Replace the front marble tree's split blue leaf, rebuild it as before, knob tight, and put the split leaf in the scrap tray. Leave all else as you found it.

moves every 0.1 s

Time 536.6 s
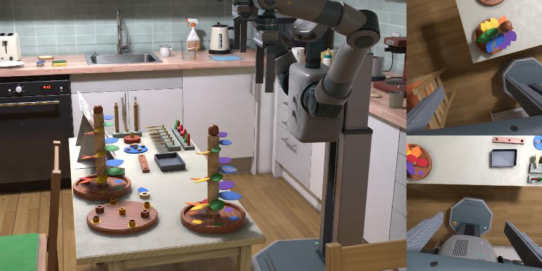C517 R540587827500600500489500599128e553538909 L549596683500600500489500599128e628553704

R501499501 L501499501
B500503500
B500510501
B501521502
B501532503
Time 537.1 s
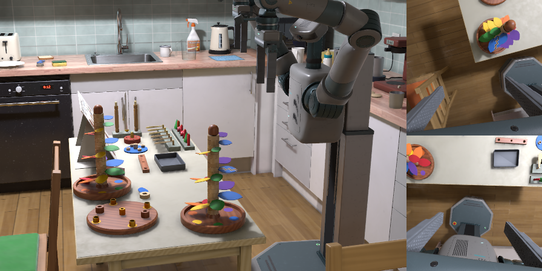C517 R540587822500600500488500599128e553538904 L550595679500600500488500599128e628553700

B501542503
B501550504
B501557505
B501562505
B501564505
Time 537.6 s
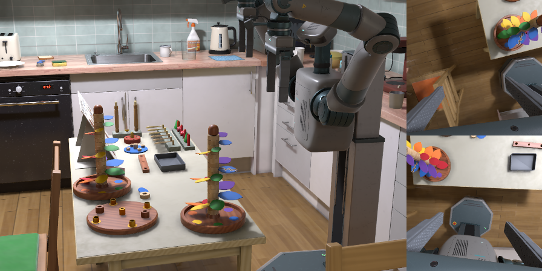C517 R543587791500600500487500599128e554538877 L555596648500600500487500599128e633553674

B501565506
B501565506
B502562505
B502557505
B501551505
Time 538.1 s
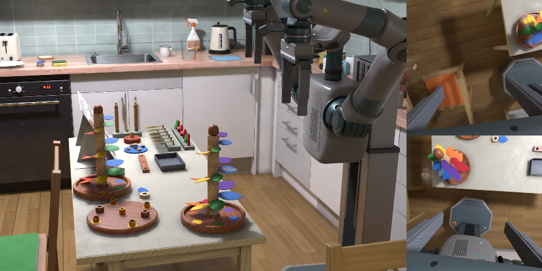C517 R547587760500600501485499599128e557538843 L562596617500600500485500599128e639553641

B501544504
B501535502
B501525502
B500514501
hold
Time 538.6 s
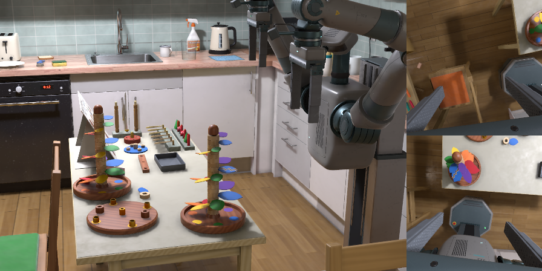C517 R549587742500600501484499599128e558538826 L565596600500600500484500599128e643553625

hold
hold
hold
R502500498
hold
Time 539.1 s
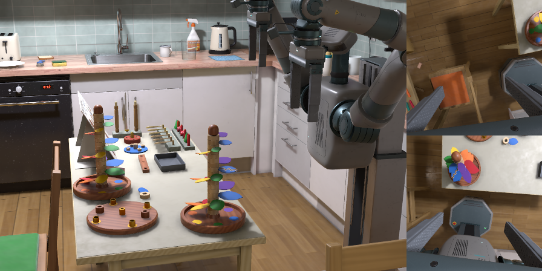C517 R549587743500600501484499599128e558538826 L565596600500600500484500599128e643553625

hold
hold
R498497500500505500460 L503504504500501501460
R495496497500512500460 L504512505501502503460
R491496492500526500460 L503520509504505510460
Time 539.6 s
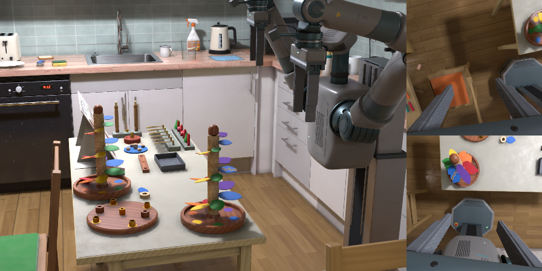C517 R548586742501600501492500600087e559537825 L566598601498600501486499599088e644554624

R488498490500538500460e516490485 L500524516507510517474
R485500487500550501468e522488481 L494522523511517526500
R483502487500557501500e524487478 L488517528513522532500
R483504487500556501500e522490477 L482511530512524534500e533581459
R482505488500552501500e519491477 L479506530510524533500e521578465
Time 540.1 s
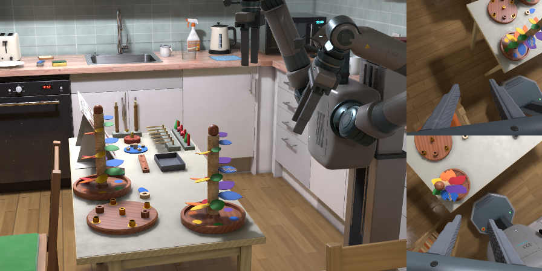C517 R542587736501600501561499579054e567533817 L562606610462590521516484597062e662579609

R483506490500548501500e509496479 L478503531509524531500e508577468
R483506490499548501500e504499481 L474501535507526531500e494578469
R484507489499549500500e499502481 L469501540506528531500e483575472
R483509487499552500500e497503479 L463500545504530530500
R481510487500556500500e492505479 L457500549503530528500
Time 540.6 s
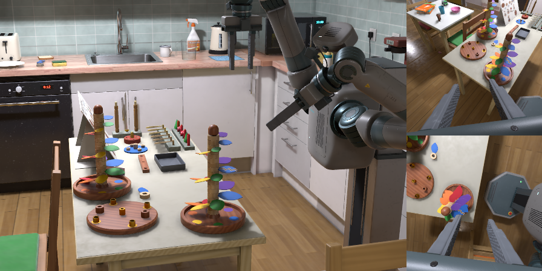C517 R534590731501600500598499518054e569532809 L549608625441564549558492581062e660610597

R481512487500558501500e494505477 L455500551501529523500
R482512488500556501500e492506479 L455501548500526517500e419554483
R484512488500553501500e494505480 L458502545499523512500
R484513487500553500500e491507481 L457502544499521507500
R483515487500557500500e492507479 L455503547498521503500
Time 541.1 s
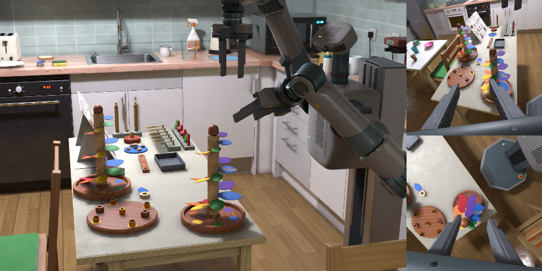C517 R526596725501600501581500441054e566534801 L530609645450552569583507555062e628631591

R483517487500560501500e493508478 L451505550499521500500
R482519488500562501500e493508479 L449507551501521497500e402512524
R483521488499563501500e495508478 L450511551503520494500e411506529
R484522488499563500500e492509480 L452514550505519491500
R486523489499563500500e494509479 L455519549507518490500
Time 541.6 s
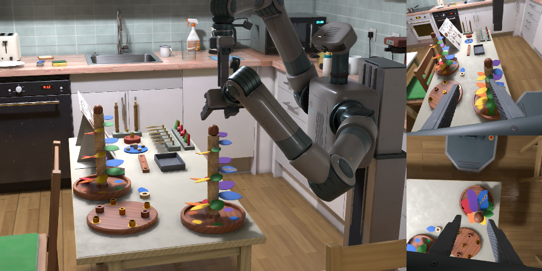C517 R518605719501600500503500400054e564537793 L508613665478552582596499527062e586638600

R487525490500563500500e491510482 L457524548509517489500
R488526491500563500500e489511484 L461532546512516489500
R489527492500563500500e490510485 L468540543514516490500
R491528493500563500500e492509485 L476549538516515491500
R493529494500563501500e492509487 L487556530518514494500
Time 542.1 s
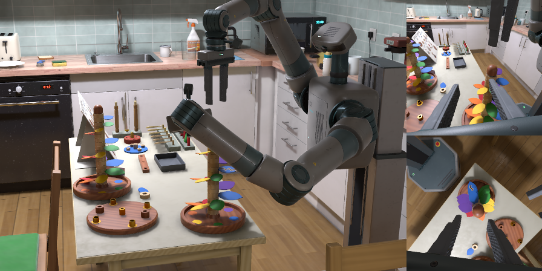C517 R513615715501600500428500431054e561541787 L494627682504539592598483503062e563647617

R495530496500563501500e491509489 L497561523519513497500
R496529498500559500500e485511496 L508565515520513502500
R498527499500554500500e481512500 L516566510521513505500
R499520500499541500500e484510501 L522562505520513508500
R501514501500529500500e491506498 L523555501518512509500
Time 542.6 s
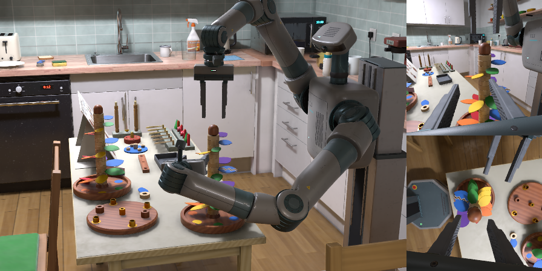C517 R511628714500600500401500510054e556544785 L498657688524509597597489477062e563672626

R501506501e497503496 L521541499514510509500
R502502501500507500500 L516527499510507507500
L509514500505504504500
hold
L502500501
